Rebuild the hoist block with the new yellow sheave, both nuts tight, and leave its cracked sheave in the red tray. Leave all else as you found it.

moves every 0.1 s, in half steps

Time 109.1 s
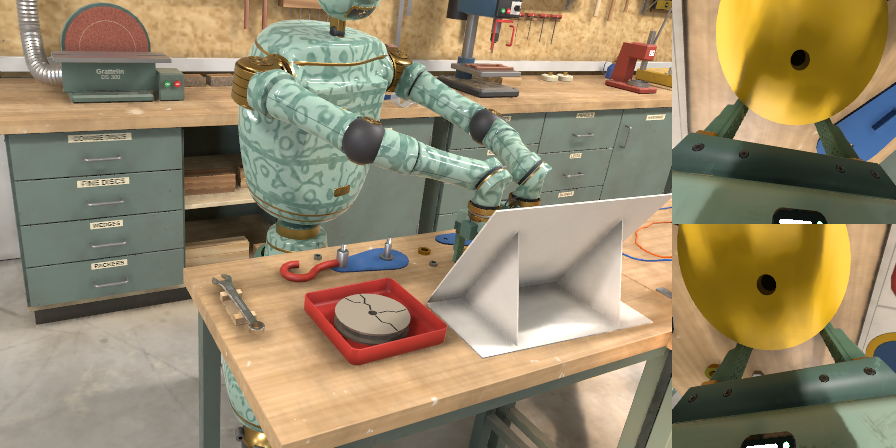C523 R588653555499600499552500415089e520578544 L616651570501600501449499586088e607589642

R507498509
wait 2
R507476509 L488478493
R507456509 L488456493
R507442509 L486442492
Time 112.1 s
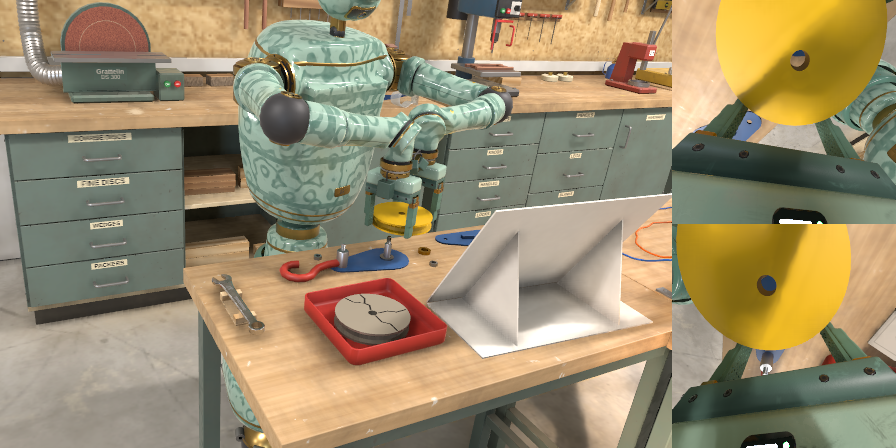C523 R538634557500600499583500444090e480564517 L556632582501600502418499557089e606574634

R468508466 L461506446
R471508469503500499500 L464504450
R482508485 L475504465
R495508502 L486506480
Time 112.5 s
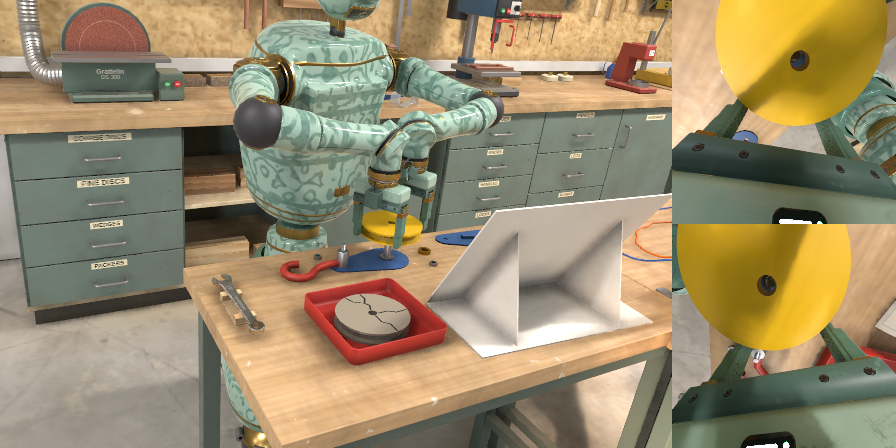C523 R532636549500600499583499444090e470566515 L550634574501600502418499557089e599575627

R502512511 L495510492
R503518514 L496516494
R502522511 L495518492
R502522511 L495518492
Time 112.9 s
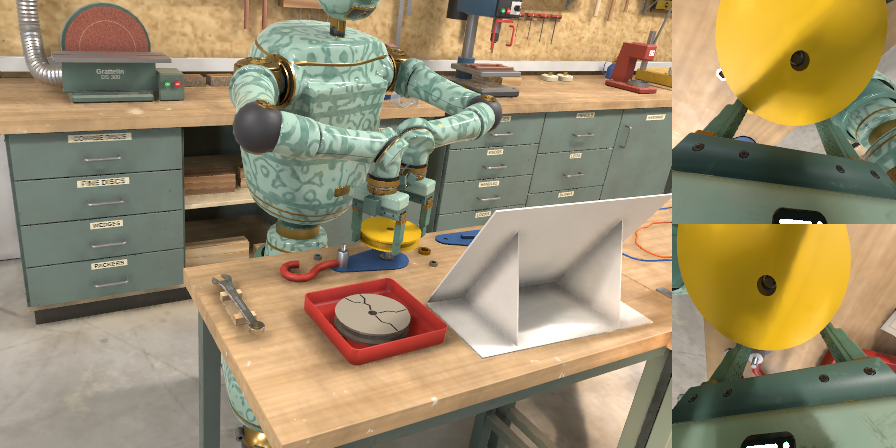C523 R532640549500600499583499444090e470568515 L550638574500600502418499557089e599578627

R503522514 L494518493
R503520514 L494518493e495524502
R504512512
L495500492
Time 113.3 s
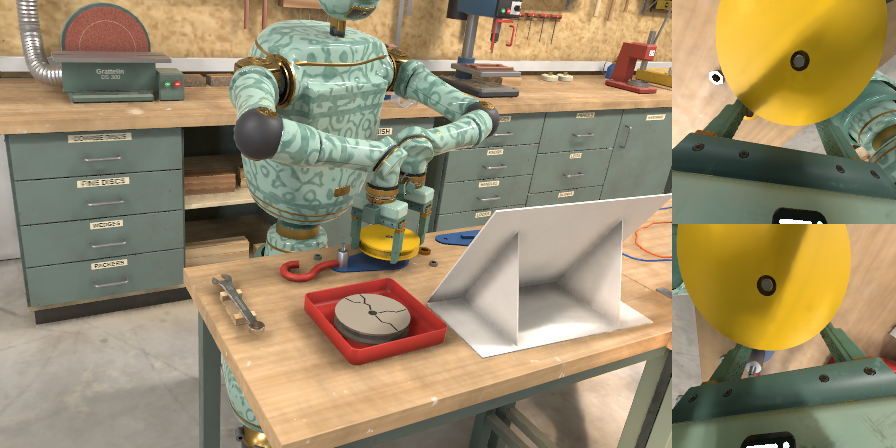C523 R532644549500600499583499444090e471571515 L550643574500600502418499557089e598582627

hold
hold
R502514511 L495510492
R502528511 L495526492
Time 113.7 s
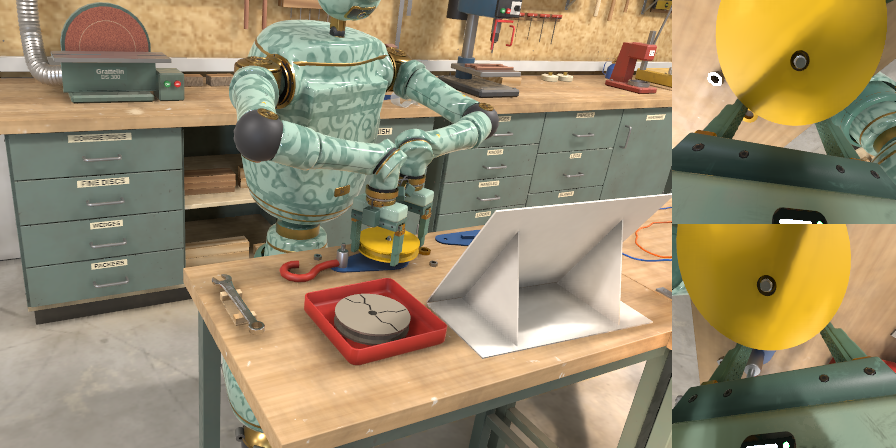C523 R532647549500600499583499444090e471572515 L550645574500600502418499557089e598583628

R504532512 L494528493
R504524512 L494520493
R502512511 L494508493
hold
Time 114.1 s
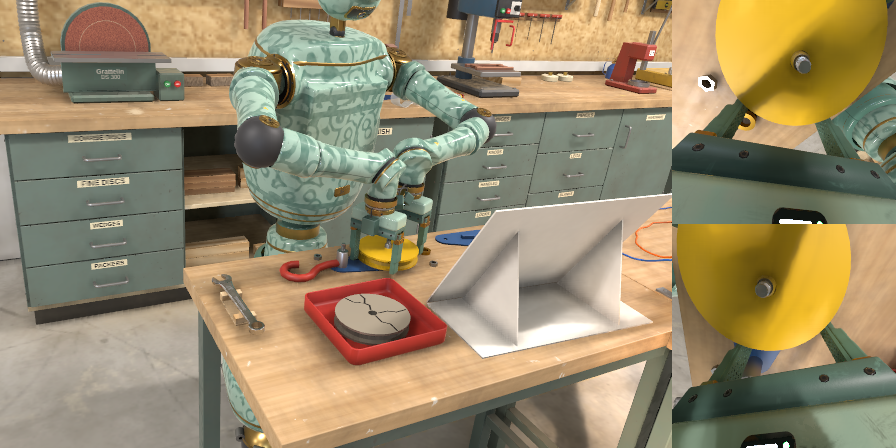C523 R532650549500600499583499444090e471575516 L550649574501600501418500557089e597587628

hold
R497502503 L500498500
R492502493502500501520 L506498507497498501521
R491502490 L507500509
hold
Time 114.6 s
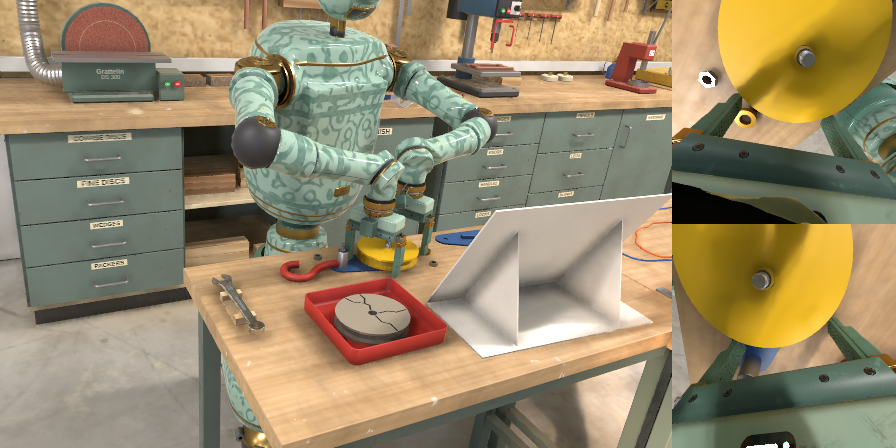C523 R531651548500600500583500444110e470575515 L551649575500600500417500556110e599587630

hold
R499494502 L500492500
R499474502 L500466500
R499452502 L499434497500500500460
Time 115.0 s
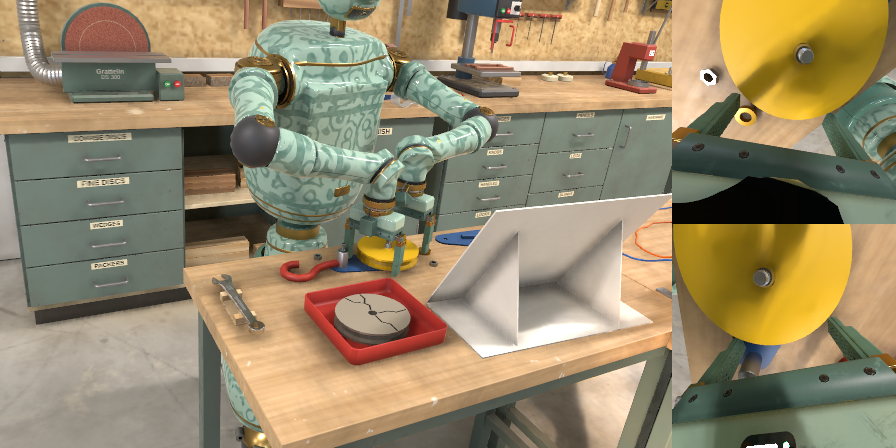C523 R531649547500600500583500444110e469574515 L551646575500600500417500556110e599585629

R501440503 L493406491500500500460
R502434505 L488398487500500500460
R504424512 L491432490500500500476
R506420517
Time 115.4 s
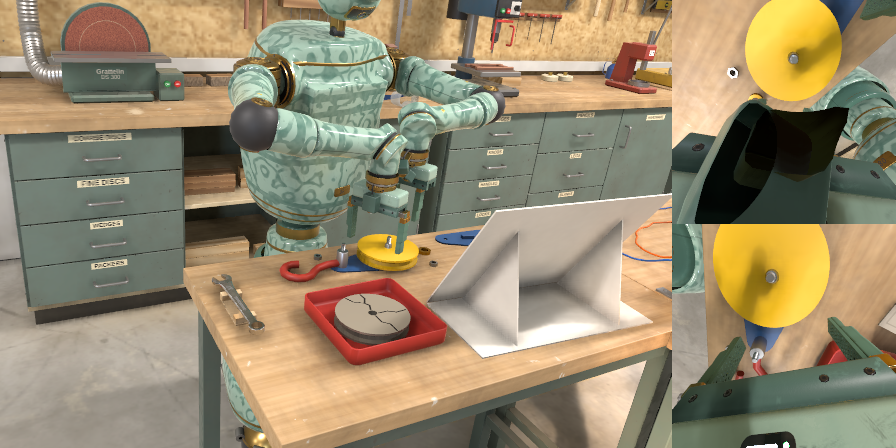C523 R531635549500600500583500444110e469565515 L549628573500600500417500556046e599571626

R506446513 L500498500
R504480506
hold
hold
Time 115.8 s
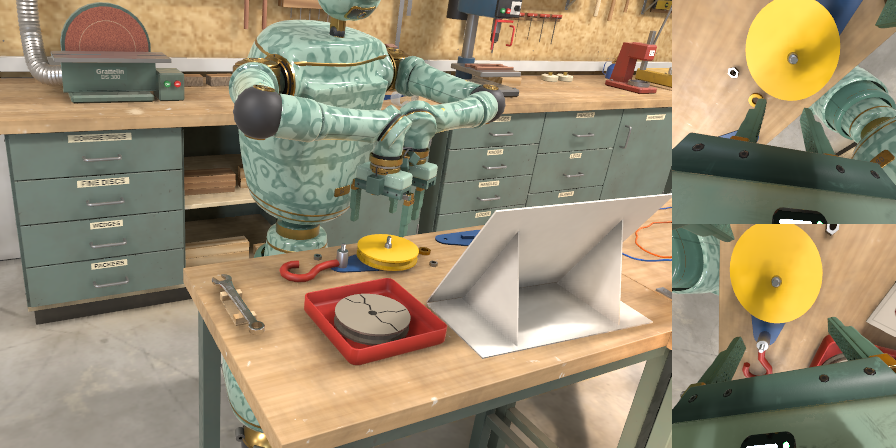C523 R532628550500600500583500444110e470561515 L549628573500600500417500556046e599571626

hold
hold
L501498503
hold
hold
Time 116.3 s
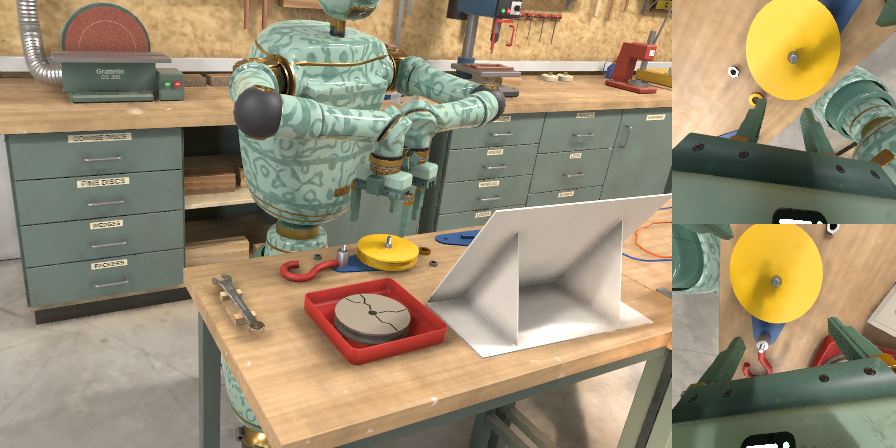C523 R532628550500600500583500444110e470561515 L549628573500600500417500556046e600571626

hold
L499500502 B500499500
B499495498
B497489496
B495483494
